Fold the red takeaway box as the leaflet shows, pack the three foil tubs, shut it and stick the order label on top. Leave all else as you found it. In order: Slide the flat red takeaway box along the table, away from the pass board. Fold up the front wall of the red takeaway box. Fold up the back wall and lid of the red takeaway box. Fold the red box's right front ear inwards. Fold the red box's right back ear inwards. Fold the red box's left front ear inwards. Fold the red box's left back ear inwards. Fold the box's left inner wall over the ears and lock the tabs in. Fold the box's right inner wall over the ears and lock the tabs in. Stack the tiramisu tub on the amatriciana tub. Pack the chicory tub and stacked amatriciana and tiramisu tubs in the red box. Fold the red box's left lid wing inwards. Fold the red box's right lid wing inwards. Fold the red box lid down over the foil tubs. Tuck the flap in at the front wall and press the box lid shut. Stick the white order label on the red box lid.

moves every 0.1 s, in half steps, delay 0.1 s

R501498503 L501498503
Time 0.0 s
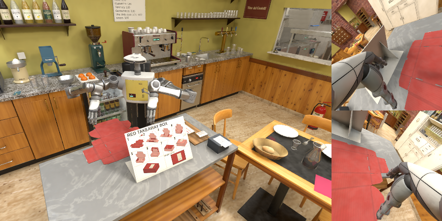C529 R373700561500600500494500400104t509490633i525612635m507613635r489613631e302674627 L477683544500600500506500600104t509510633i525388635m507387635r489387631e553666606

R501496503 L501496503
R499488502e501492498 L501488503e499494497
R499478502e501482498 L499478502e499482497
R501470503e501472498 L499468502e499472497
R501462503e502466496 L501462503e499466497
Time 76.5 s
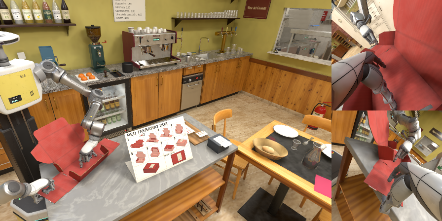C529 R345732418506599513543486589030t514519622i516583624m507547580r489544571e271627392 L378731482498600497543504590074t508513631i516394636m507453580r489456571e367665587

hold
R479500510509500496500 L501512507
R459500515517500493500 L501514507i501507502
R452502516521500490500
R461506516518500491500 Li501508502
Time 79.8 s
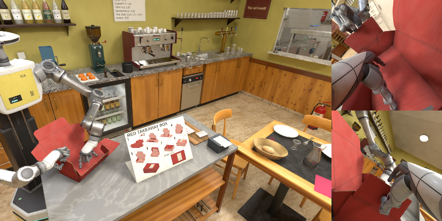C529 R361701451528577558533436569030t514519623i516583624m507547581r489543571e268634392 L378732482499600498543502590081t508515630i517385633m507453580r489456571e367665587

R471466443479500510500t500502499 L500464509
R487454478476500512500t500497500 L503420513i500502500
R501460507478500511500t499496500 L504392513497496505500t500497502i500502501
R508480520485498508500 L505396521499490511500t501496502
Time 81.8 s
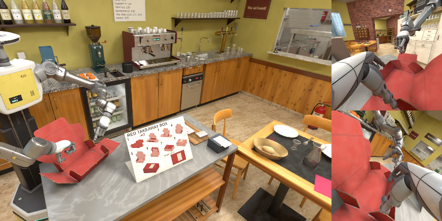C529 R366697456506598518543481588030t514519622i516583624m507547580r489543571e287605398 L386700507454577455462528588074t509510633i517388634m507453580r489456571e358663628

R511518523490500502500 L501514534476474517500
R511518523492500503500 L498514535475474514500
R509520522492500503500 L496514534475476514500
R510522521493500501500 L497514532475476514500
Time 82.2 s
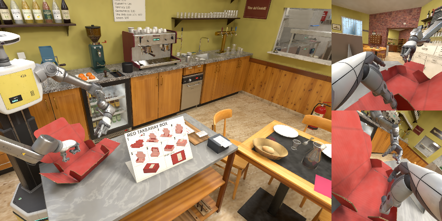C529 R369701460503599511543488589030t514519622i516583624m507547580r489543571e294604403 L387702513456561434442537573074t509510633i517388634m507453580r489456571e345671637

R510522521493500501500 L497514532474474516500
R510522521493500501500 L497514532474474516500
R509520522493500501500 L495514531475476514500
R508520520493500501500 L496514529478478513500
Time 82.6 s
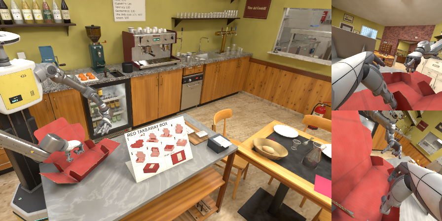C529 R371706465502600506543494590030t514519622i516583624m507547580r489543571e300605408 L387704520465543417425541553074t509510633i517388634m507453580r489456571e329682640

R505512512 L497508519487486509500
R500504504497500501500 L497502505494494504500
L497498496
R496498498
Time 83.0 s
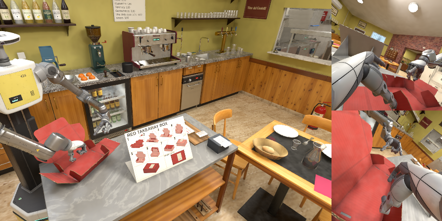C529 R373709467501600502543498590030t514519622i516583624m507547580r489543571e304606411 L387706524472531409418541540074t509510633i517388634m507453580r489456571e318689639

hold
hold
R496498500 L496496500
R495498497
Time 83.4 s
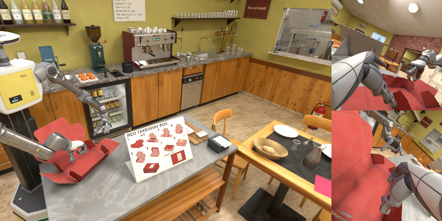C529 R373709467501600502543498590030t514519622i516583624m507547580r489543571e304606411 L387706524472531409418541539074t509510633i517388634m507453580r489456571e318689638

L496498500
hold
R497498501
hold
Lt500501500i500498500m500500501
Lt499508497i502490496m499496513r500500506
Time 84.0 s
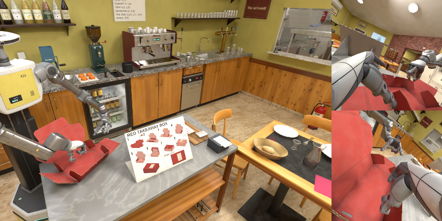C529 R373709467501600502543498590030t514519622i516583624m507547580r489543571e304606411 L387706524472531409418541539074t509510633i517388634m507453580r489456571e318689639

Lt498519491i505479488m498470536r498490529
Lt497524486i507475482m498433537r496452548
Lt498521485i506480482m501415517r499410532
Lm502435496r500420509
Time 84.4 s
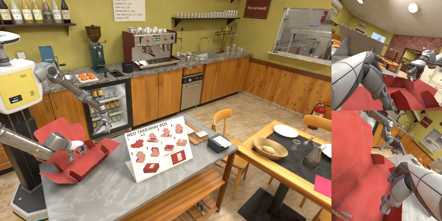C529 R373709467501600502543498590030t514519622i516583624m507547580r489543571e304606411 L387706524472531409418541539104t507527626i521369624m505424617r487445604e318689639

Li501495494r503454491
Lt500503497m500489495r502484492
Lr501490494
Rt500499501i500501502m500500501
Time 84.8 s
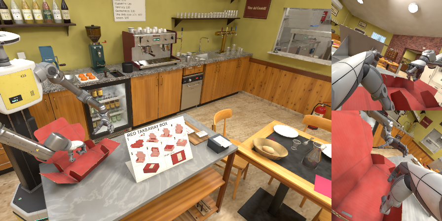C529 R373709467501600502543498590030t514519622i516583624m507547580r489543571e304606411 L387706524472531409418541539104t506539615i525358612m507359613r488364613e318689639

Rt499495506i501508508m499501512
Rt496485511i503519511m498514535
Rt495476510i506524509m499546550
Rt496479505i507516504m501560540
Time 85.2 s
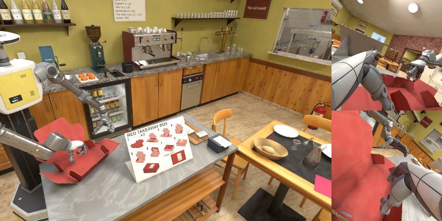C529 R373709467501600502543498590042t513513629i517593632m506548596r489543571e304606411 L387706524472531409418541539104t506539615i525358612m506357613r488357608e318689639

Ri506505501m502545517
Rt499494498i504503499m502525502
hold
Rm500506500
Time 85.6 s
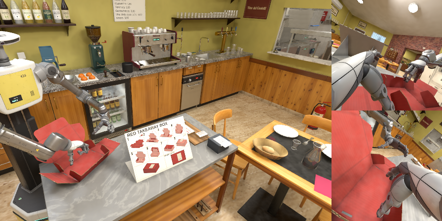C529 R373709467501600502543498590100t509492634i525609636m507607635r489543571e304606411 L387706524472531409418541539104t506539615i525358612m506357613r488357608e318689639

R498508499t500499500m500502500 L492504498501500498500i500502502m500503502r500502502
R499548502 L470528493504504488500t500497502i500506506m500507506r500505505
R500586504 L447552484506506480500t501493504i500509508m500506505r500508508
R499590502 L444552469506506480500t501492508i500505505m500505505r500505505e469528473
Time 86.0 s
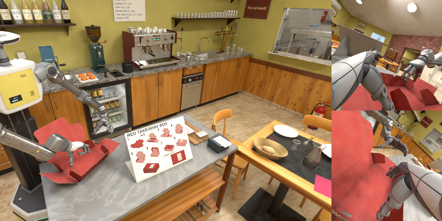C529 R373713467501600502543498590104t509489633i526612635m507613635r489543571e304609412 L385708523472533410420543541104t506539615i524360614m506360615r488359610e316691638

R499572502 L450536457505504487500t500495503i500505504m500505504r500505504e486518475
R500552500 L459516448504502493500t500498503i500501501m500502501r500504503
R497538501 L466504442t500494501i500505503m500503501
R496518500 L470496440t500500501i500501501m500501501r500500501
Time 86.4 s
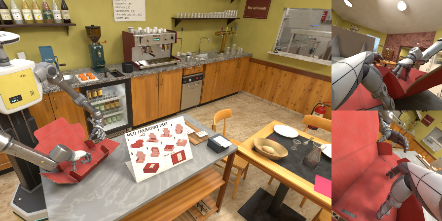C529 R373730468500600502543498590104t509489633i526612635m507613635r489543571e305624414 L374717515473538412426550544104t506531621i524367620m506366621r488366617e311695633

L477494443500502500500t500497501i500501500m500500501r500500501
Rt500501500 L499488462499502506500t499492505i500503502m500502501
L520482479498504513500t499489506i500505503m500503501r500505503
R497508501 L530484486494508520500t499495503i500502501m500501500
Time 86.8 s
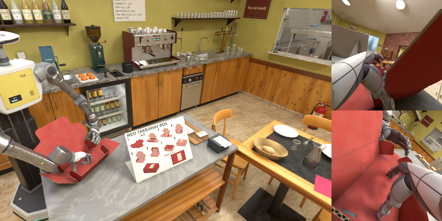C529 R373731468502600503543497590104t509489633i526612635m507613635r489543571e305626414 L370716504471538412425549545104t507529623i524369622m506367621r489367619e315696629

Rt500502501 L531488487492508525500t499499500i500499499r500503502
Rm499501501 L524498488496506529500t499507497i501496498m500499500r500497498
Rt500503501 L517508493502504530500t499507496m500499501
L510510498503502520500t499508495
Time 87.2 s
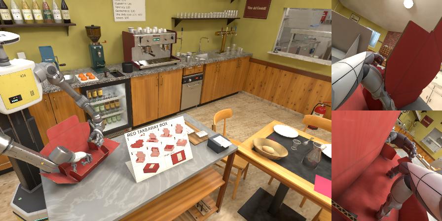C529 R373731468502600503543497590104t509489633i526612635m507612635r489543571e305626414 L376714501460528413420537548104t507525626i525370622m506368622r489371621e321695624

Le517490502
Rt500503501m499501501
L500502500r496500500
Lt500498501
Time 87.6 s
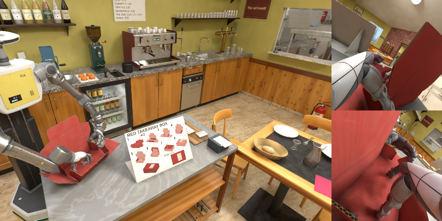C529 R373731468502600503543497590104t509489633i526612635m507613635r489543571e305626414 L377714501458526413418530549104t506534621i525369622m506368622r491367618e325693624

R497508501499500502500m499501501 L500502500501502503500t500497502i500502502m500503503r497503503
L498504499503502504500i500505505m500507505r498507506
L498506499502500505500i500509507m500510507r498510508
L497508501504500506500t500498501i500511507m500511507r497512508
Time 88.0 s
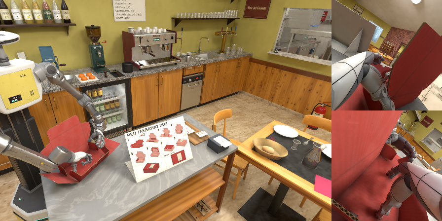C529 R373731468502600503543497590104t509489633i526612635m507612635r489543571e305626414 L377714501457527414418530550104t506533621i525370624m506371625r492369620e326693625

L497508501503500508500i500511507m500511507r496512507
R497510501 L498510499503502508500i500511506m500511505r496512506
Rt500503501 L501510498503502508500i500511505m499511503r496511504
L501510498504500509500i500506502m499505501r496503502
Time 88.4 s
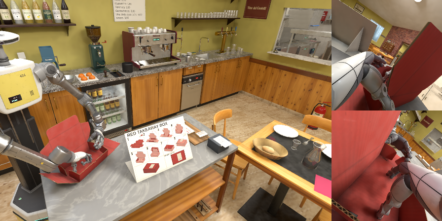C529 R373731468502600503543497590104t509489633i526612635m507612635r489543571e305626414 L376715501457527414418527550104t506533622i525383633m507385634r493384629e327692625

Rm500501501 L500512500503500511500i500503501m499503501r495502501
L500512500503500511500t500496502i500502500r495502500
L501514498503502511500t500492504i499505501m499503500r494506500
Lt500493504
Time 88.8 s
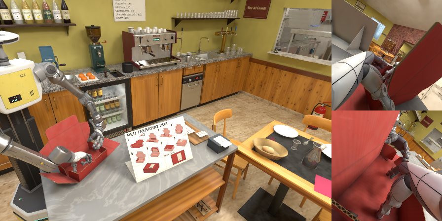C529 R373731468502600503543497590104t509490633i526612635m506613636r489543571e305626414 L376716501456528414417524550104t506532622i525391635m507391636r494392631e329690627

Rm500501500 Lt499494503i500503501m499503500r494501500
Lt499495502i500503500m499503500r494501500
Lt499495502i500503500m499503500
Lt499496502
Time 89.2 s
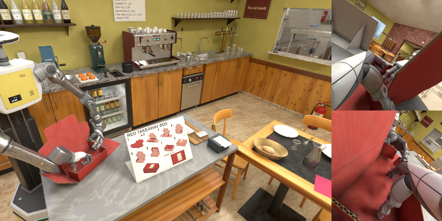C529 R373731468502600503543497590104t509490633i526612635m506613635r489543571e305626414 L376716501456528415417523551104t507525626i525396636m507394635r494400631e330690627

Rm501501500 Lt499496501i500502500m500503500r495499500
Rm502501500 Lt499497501
Lt499497501
Lt500492502i500505500m500506500r495500500
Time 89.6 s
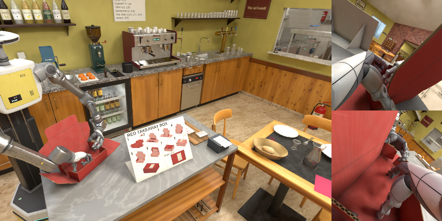C529 R373731468502600503543497590104t509490633i526612635m506613635r489543571e305626414 L376716501456528415417522551104t508521628i524399636m507397635r494403631e330689627

Rm502500501 Lt500492502r495502500
Lt500493501i500505499r495502500
Lt499496501m499503500r495501500
Lt499497501i500502500m499503500
